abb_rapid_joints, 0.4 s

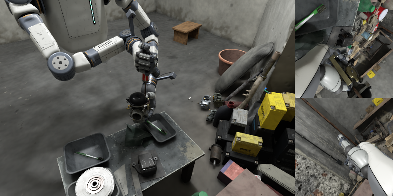R joints 50 -4 -84 95 140 100 -12, 491 117 629, 87 50 -5, 50 -87 1, 0, tips 66 95 80, 22 43 71, 5 42 72, -11 38 70, -29 45 73. L joints 0 39 -38 97 92 -11 104, 442 67 403, 59 -77 26, -31 7 95, 51, tips 12 -12 124, 23 -69 125, 6 -86 125, -17 -84 122, -26 -74 109. Torso joints 156. Camera 901 -217 916, -64 42 -64, 56 83 -2
T_ROB_R: MoveAbsJ [50.4,-3.7,-84.0,95.2,140.4,100.5,-12.3], vmax, fine, tool0;
T_ROB_R: g_MoveTo 0.0;
T_ROB_R: Set_thumb [66.2,94.6,79.7];
T_ROB_R: Set_index [21.7,42.8,71.2];
T_ROB_R: Set_middle [4.6,41.7,72.1];
T_ROB_R: Set_ring [-11.4,37.6,69.9];
T_ROB_R: Set_little [-28.9,45.3,73.5];
T_ROB_L: MoveAbsJ [0.4,39.0,-37.8,96.9,92.4,-10.6,103.6], vmax, fine, tool0;
T_ROB_L: g_MoveTo 50.6;
T_ROB_L: Set_thumb [12.0,-12.1,124.2];
T_ROB_L: Set_index [22.8,-69.3,124.8];
T_ROB_L: Set_middle [5.5,-86.0,125.5];
T_ROB_L: Set_ring [-16.9,-83.7,121.7];
T_ROB_L: Set_little [-26.1,-73.7,108.8];
Set_torso [156.5];

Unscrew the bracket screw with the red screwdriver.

T_ROB_R: MoveAbsJ [49.7,-4.0,-84.3,93.7,140.0,99.6,-11.3], vmax, fine, tool0;
T_ROB_R: Set_thumb [64.2,95.6,79.9];
T_ROB_R: Set_index [22.0,44.3,67.7];
T_ROB_R: Set_middle [5.1,43.8,68.9];
T_ROB_R: Set_ring [-11.4,38.9,67.3];
T_ROB_R: Set_little [-29.0,45.3,72.5];
T_ROB_L: MoveAbsJ [0.3,39.0,-37.7,97.0,92.6,-10.6,103.5], vmax, fine, tool0;
T_ROB_L: g_MoveTo 36.1;
T_ROB_L: Set_thumb [14.8,-40.6,119.2];
T_ROB_L: Set_index [20.3,-55.5,121.1];
T_ROB_L: Set_middle [5.4,-69.8,122.1];
T_ROB_L: Set_ring [-9.1,-75.9,120.4];
T_ROB_L: Set_little [-35.0,-73.2,109.2];
